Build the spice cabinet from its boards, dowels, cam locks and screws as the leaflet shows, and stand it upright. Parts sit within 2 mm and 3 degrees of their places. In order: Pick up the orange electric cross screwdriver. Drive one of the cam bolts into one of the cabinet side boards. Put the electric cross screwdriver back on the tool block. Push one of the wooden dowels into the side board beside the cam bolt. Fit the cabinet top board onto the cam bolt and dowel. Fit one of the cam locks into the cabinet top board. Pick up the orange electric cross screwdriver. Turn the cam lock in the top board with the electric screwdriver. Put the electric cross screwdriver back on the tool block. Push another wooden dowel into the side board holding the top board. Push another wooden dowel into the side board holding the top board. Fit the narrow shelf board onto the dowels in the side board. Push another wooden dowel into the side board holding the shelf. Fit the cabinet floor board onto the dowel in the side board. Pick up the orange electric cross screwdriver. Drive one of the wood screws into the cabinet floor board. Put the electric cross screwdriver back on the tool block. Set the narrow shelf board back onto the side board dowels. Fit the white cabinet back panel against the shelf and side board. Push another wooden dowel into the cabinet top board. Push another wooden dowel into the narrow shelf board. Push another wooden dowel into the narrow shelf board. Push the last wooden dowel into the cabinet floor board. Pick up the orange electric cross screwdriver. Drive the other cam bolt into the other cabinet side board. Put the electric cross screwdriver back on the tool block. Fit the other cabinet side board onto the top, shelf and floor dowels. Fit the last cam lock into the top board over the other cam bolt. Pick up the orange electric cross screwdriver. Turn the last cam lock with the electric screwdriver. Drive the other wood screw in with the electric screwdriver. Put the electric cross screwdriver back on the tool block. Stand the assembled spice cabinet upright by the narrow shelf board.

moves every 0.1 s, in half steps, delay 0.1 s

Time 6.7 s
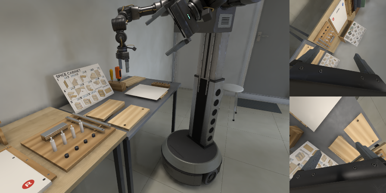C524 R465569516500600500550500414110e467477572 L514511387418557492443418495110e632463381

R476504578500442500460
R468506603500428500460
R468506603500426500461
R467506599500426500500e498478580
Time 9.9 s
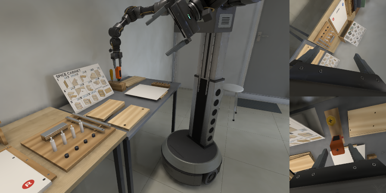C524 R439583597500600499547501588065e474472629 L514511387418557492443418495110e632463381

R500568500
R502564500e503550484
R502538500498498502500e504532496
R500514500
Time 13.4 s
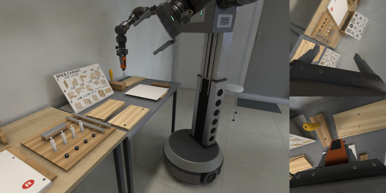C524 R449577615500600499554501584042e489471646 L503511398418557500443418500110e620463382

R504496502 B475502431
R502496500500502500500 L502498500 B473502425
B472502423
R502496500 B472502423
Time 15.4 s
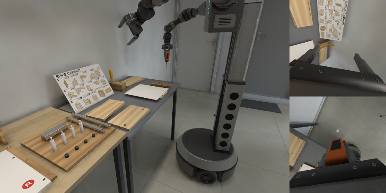C524 R564577703499600499595501533042e614471703 L471511501436557551455418536110e552463414

hold
hold
hold
R499496458500490500500 B500500500
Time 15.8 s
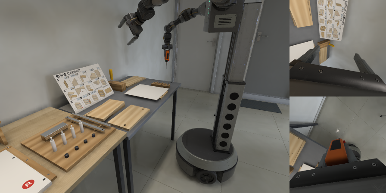C524 R564577703499600499595501533042e615471703 L471511501436557551455418536110e552463415

R496496416500482500500
R494496392500478500500
R492496390500478500500
R492498390500476500500e459504483
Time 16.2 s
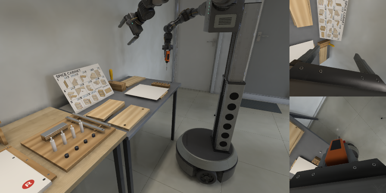C524 R563577687499600499590501544042e612472702 L471511501436557551455418536110e552463415

R494498392500476500500e446502476
R496498396500478498500
R494496396500478500500
R494496394500476500500
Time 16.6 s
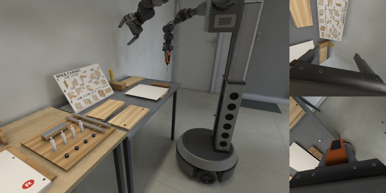C524 R562577665500600500582500558042e602472698 L471511501436557551455418536110e552463415

R492496392498476500500
R494498392498476498500e428508449
R494498396500478498500e425510441
R494498394500478500500e425508436
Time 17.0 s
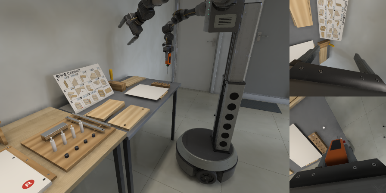C524 R560577643500600499570501571042e589475690 L471511501436557551455418536110e552463415

R494498394500478500500
R494496394500476500500
R494496394500476500500
R494496394500476500500
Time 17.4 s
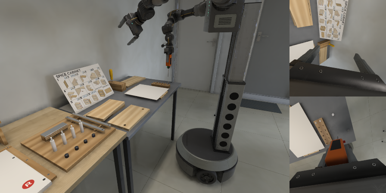C524 R559577621500600500558500582042e573477675 L471511501436557551455418536110e552463415

R495500404500480500500
R497512436500486500500
R498524476
R500520500
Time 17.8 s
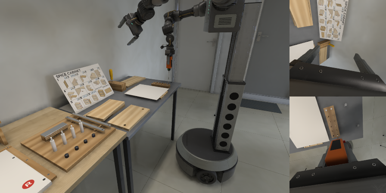C524 R557578605500600500548500588042e563481659 L471511501436557551455418536110e552463415

hold
hold
hold
R500504498
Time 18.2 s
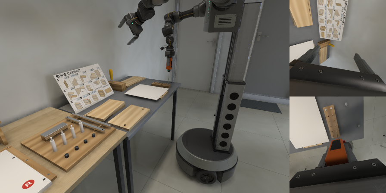C524 R557581605500600500547500588042e563483659 L471511501436557551455418536110e552463415

R500512498e500506496
R502516500e500508496
R502514502e500508496
R502514500e502512498
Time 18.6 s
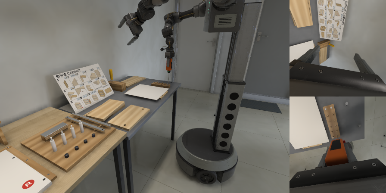C524 R557583605500600500547500588042e563484658 L471511501436557551455418536110e552463415

R500510500e502508498
R500508500e500502500
R502506500e500504498
R502494502e500498500
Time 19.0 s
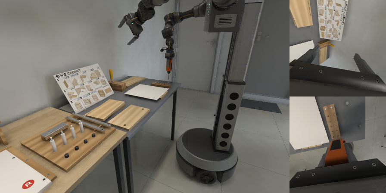C524 R557584605499600500547500588042e563485658 L471511501436557551455418536110e552463415

R500482502e498488502
R500464502e496474504
R502456500e494466502
R502468498
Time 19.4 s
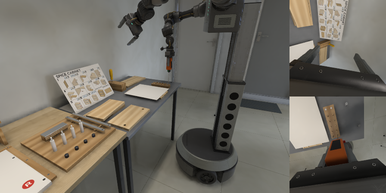C524 R557580605500600500547500588042e563483658 L471511501436557551455418536110e552464415

R502488498
hold
hold
hold
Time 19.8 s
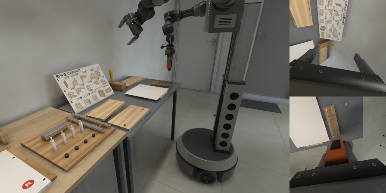C524 R558578605500600500547500588042e562480658 L471511501436557551455418536110e552464415

hold
B496500500
B483500500
B467500500
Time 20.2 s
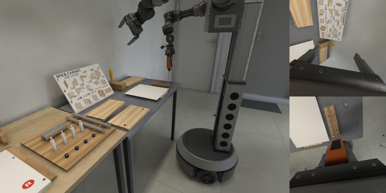C524 R558578605500600500547500588042e563480658 L471511501436557551455418536110e552464414

B455500502
B453500503
B456500502
B468500502
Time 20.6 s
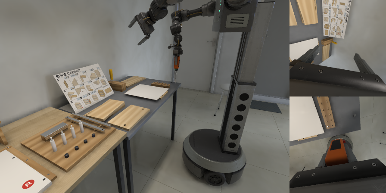C524 R574578601500600500547500588042e579480655 L487511498436557552455418536110e568464411

B486500502
B497500508
B501500520
L496504498 B501500536
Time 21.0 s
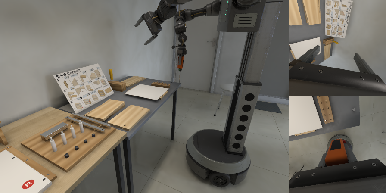C524 R581578597500600500546500589042e586480651 L496511492435557550455418535110e578464407

R508492493 B500500550
B500500561
L509496491 B500500569
B500500572
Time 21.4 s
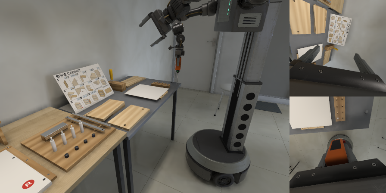C524 R574577582500600500531500595042e571480639 L507510465428557540450418527110e597464396

B500500572
B500500567
B500500558
B499500548
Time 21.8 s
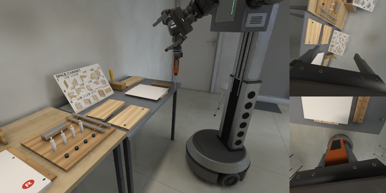C524 R566578562500600500511500599042e552480616 L524511433422557524445418517110e629464384

L502498502 B499500534
L496500504 B500500517
R496500506 B503500504
L493500509 B509500495
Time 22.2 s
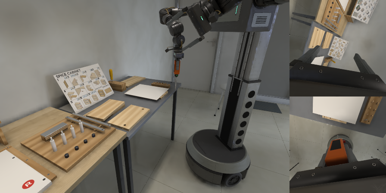C524 R565577553500600500503500600042e545480603 L535511421420557518444418512110e645464380

B517500489
B526499483
B535499478
B543499475
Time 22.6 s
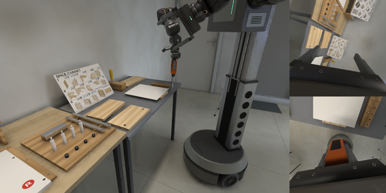C524 R559577555500600500505500600042e540480605 L526510424420557519445418514110e635464380

B549499473
L494500502 B555498468
B560498466
R500498504 B565497464
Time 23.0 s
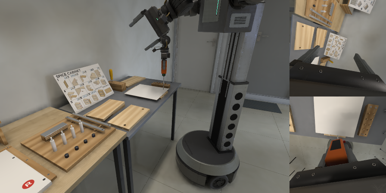C524 R540578560500600500513500599042e526480612 L496511432422557526446418518110e602464379

B569497463
B570497462
L496502502 B571497463
B571497462
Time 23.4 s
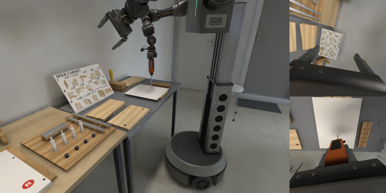C524 R515578570500600500524500597042e507480623 L456511448426557534448418524110e556464384

B568497463
B565498464
B563498466
B559498469
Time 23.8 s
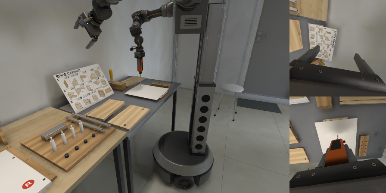C524 R488578584500600500536500593042e489480636 L414511470430557543451418530110e510464393

B551498471
B545499475
L508496499 B538499480
B530499484
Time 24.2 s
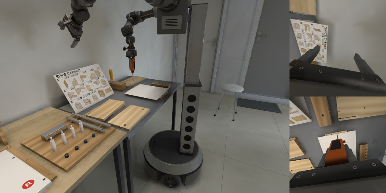C524 R471578595500600500544500590042e476480648 L388511488434558549454418534110e475464404

R506494496 L510496495 B522499488
B512499494
hold
hold
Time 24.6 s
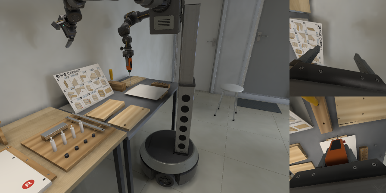C524 R465578600500600500546500589042e470480653 L379511495436558551455418536110e461464409

hold
hold
hold
hold
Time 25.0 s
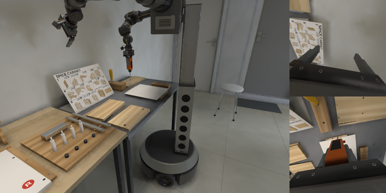C524 R466577599500600500546500589042e470480653 L380511494436557551455418535110e462464409

hold
hold
hold
R507498546500510500500 B500500500
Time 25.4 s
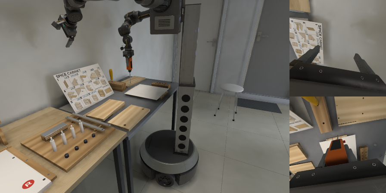C524 R466577599500600500547500588042e470480653 L380511495436557551455418536110e461464409

R509500594500522500500
R513502621500528500500
R515502619500528500500
R515500619500528500500e577484586
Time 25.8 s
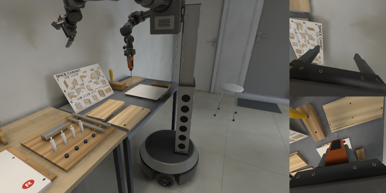C524 R467578617500600500559500581042e479479666 L380511495436557551455418536110e461464409

R513498613500528500500e578484576
R512498611502528500500e580486570
R513500613502528500500e581486564
R513500615500526500500e580486556
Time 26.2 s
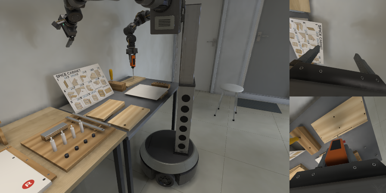C524 R470578641500600500574500567042e495476683 L380511495436557551455418535110e461464409

R513500617500528502500e576486546
R513500615500528502500
R513498613502526500500
R513498613502526500500
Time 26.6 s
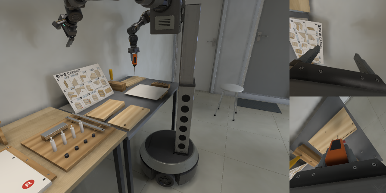C524 R473579665500600500586500551042e511474693 L380511495436557551455418536110e461464409

R513500613502528500500
R513500615500528500500
R512502607500526502500
R507514570502516502500e510500503
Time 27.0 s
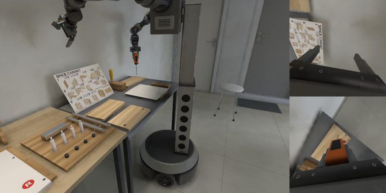C524 R475579689500600500594500533042e523473698 L380511495436557551455418536110e461464409

R504524524502506500500
R498516498
hold
hold
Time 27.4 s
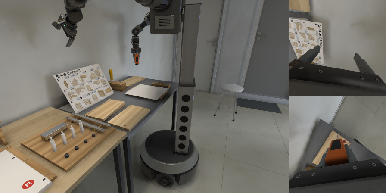C524 R476583695500600501596500529042e523474698 L380511495436557551455418536110e461463409

hold
hold
hold
R500506500498500500500
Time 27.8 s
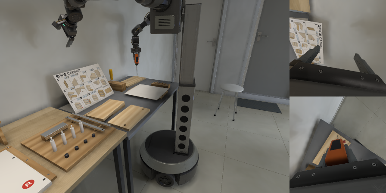C524 R476583695500600501596500529042e523474698 L380511495436557551455418536110e461463409

R500514498
hold
R500502500
hold
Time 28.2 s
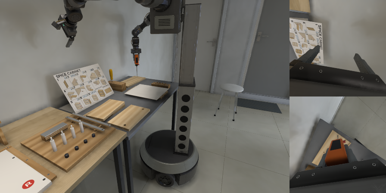C524 R476585695500600500596500529042e523475698 L380511495436557551455418536110e461463409

hold
R500502500
R500506498
R500508498
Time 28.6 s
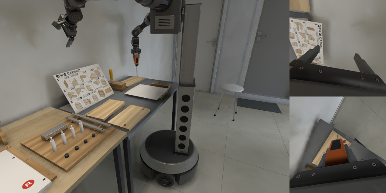C524 R476586695500600500596500529042e523476698 L380511495436557551455418536110e461463409

R500508500
hold
hold
hold
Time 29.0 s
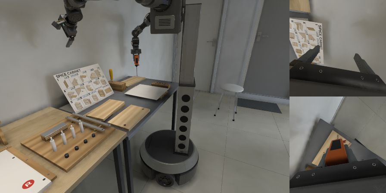C524 R476586695500600500596500529042e522476697 L380511494436557551455418535110e461463409

R502508502
hold
R502510500
hold
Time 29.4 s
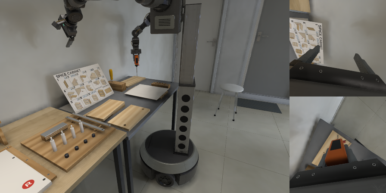C524 R476586695500600500596500529042e522476697 L380511495436557551455418535110e461463409

R502512500
R502512502
hold
R502514502
